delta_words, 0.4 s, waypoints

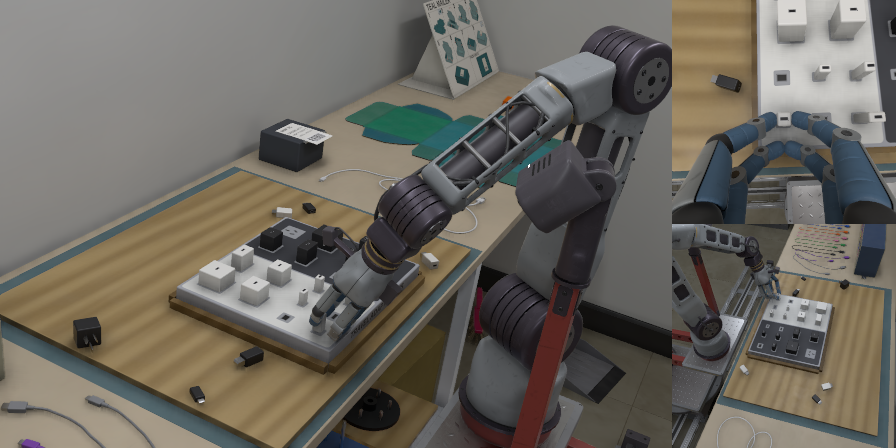R 74 717 1091, -36 91 22, 49 -2 87, 14, tips 18 -14 146, 18 15 146, -18 7 144, -18 -7 144. Base. Camera 789, 5 45 89, 99 -11 0

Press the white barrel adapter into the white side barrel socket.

R up 26 tipnear 9 tipright 15 close 14t500513494i500479491m500487494r500514493 B500500500
